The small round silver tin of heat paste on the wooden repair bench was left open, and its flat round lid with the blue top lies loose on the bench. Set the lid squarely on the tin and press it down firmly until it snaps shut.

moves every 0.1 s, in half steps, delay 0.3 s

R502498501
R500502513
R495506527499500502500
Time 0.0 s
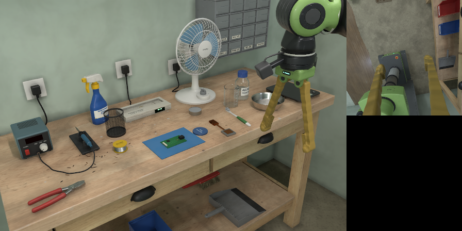C526 R560591397500600501444499583096e699486405

R488512551497500503500
R482520574497500503500
R476524590499500504500
R475526597499500504500
R476526598499500504500
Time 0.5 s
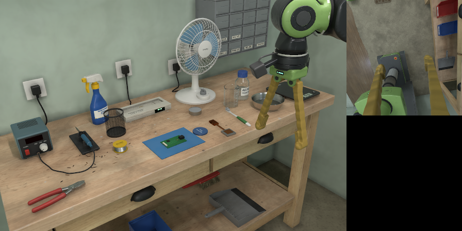C526 R558593405499600499444500583096e698486405

R474528599499500504500
R474528599499500504500
R474528599499500504500
R474528601499500504500
R475528600499500504500
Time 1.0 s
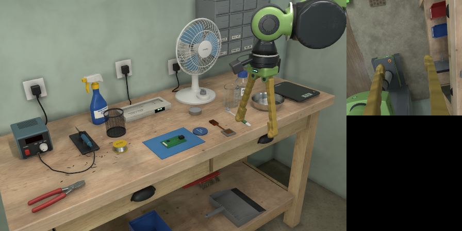C526 R551601431495600496444500583096e687486406

R474528599
R474528599502500504500
R474528599500500506500
R475528597499500504500
R474528599499500504500
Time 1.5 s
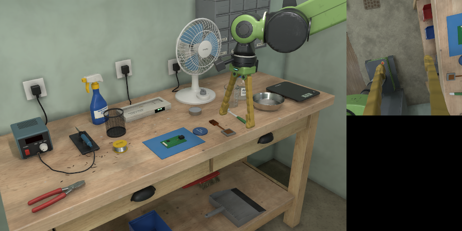C526 R543609458492599494444501583096e671488413

R475528597499500504500
R476528598499500504500
R474530599499500504500
R475534597499502504500
R476536593499502504500
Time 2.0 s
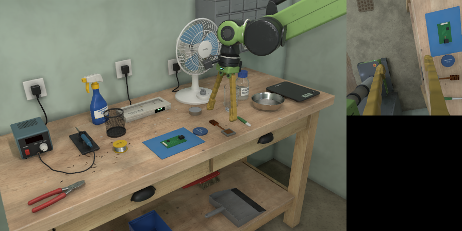C526 R536617485488599491444500583096e657493426

R474540591499500504500
R476546590499500504500
R478554587499500504500
R479562580499500504500
R484562568499500504500
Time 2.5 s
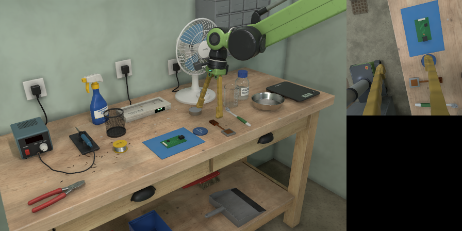C526 R528628510484598489444501583096e643502442

R487560555499500504500
R492546538
R494536526
R498520514
R500508506499500502500
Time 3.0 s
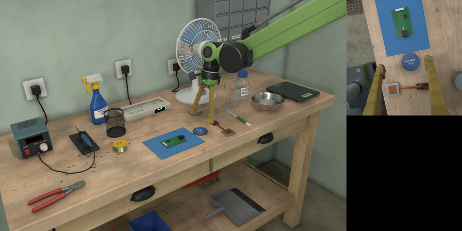C526 R523645529481597486444500583096e632515458

R502500501
hold
hold
hold
hold
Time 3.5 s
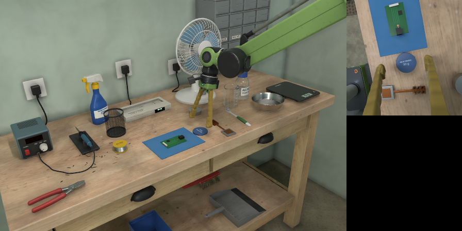C526 R522649531480597486444501583096e629519462

R503496503
hold
R504498501
hold
hold
R499512502500500500480
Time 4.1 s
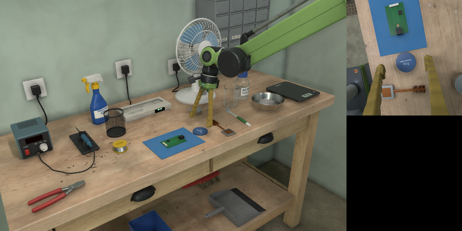C526 R523649531480597486444500583096e629519462

R496524502
R494532500
R497534500
R499532502
R500526500
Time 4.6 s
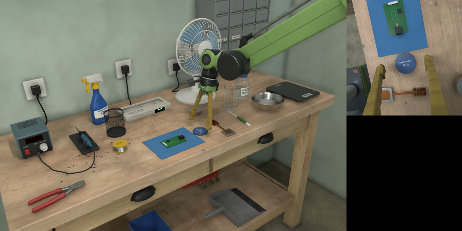C526 R522652531480597486444500583096e628520463

R501518498
R502512501
hold
R502506501500500500490
R502506501500500500490
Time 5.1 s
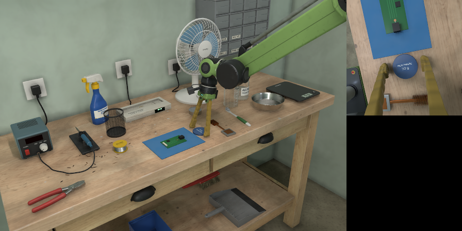C526 R521659531480597486444500583078e625524465

R502506501500500500490
R502506501500500500479
hold
hold
hold
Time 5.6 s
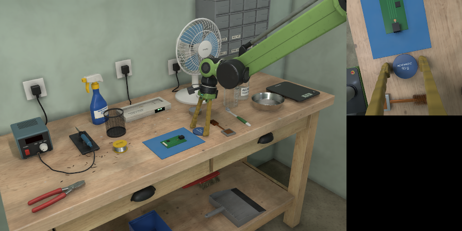C526 R521659531480597486444500583070e625523465

hold
hold
hold
R500492506500504500500
R501476511500506500500
R502448520500510500500
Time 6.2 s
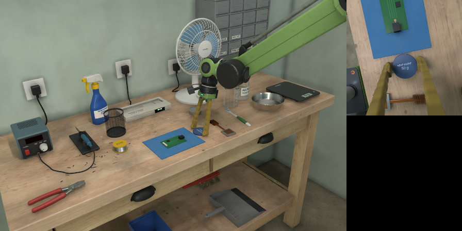C526 R521659531480597486444500583062e626523465

R498434533500516500500
R497442558500518500500
R496462581500518500500
R494484593499520502500
R495496595502520501500
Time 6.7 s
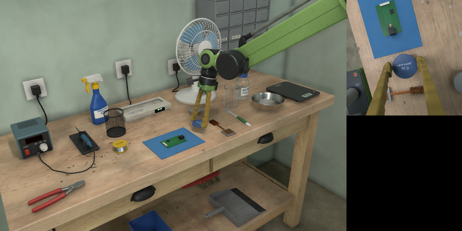C526 R521649535479597488451500587062e628521463

R495504598502520501500
R493504594502520501500
R495504583502516501500
R497502568502514501500
R500502550502510501500
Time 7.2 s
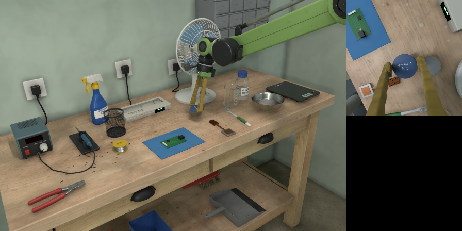C526 R519645560478597491467501594062e627530474

R500502534502506501500
R500500516503504500500
R500498506
hold
hold
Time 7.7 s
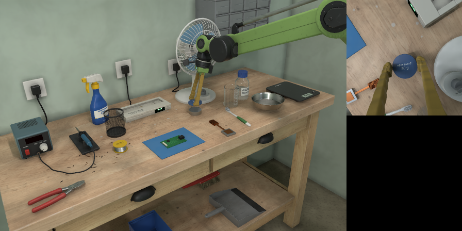C526 R518646576476597494478501598062e625539482

R501512498502500491500
R500524497504500480500
R496528499505500475500
R500526503505500475500
R502522501503500484500
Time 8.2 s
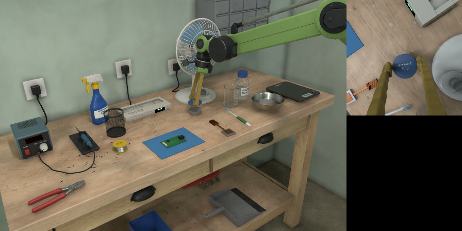C526 R518647577479598496479500598062e624540482

R503518500
R507508501
R509504502499500502500
R509502502498500509500
R510502503497500513500
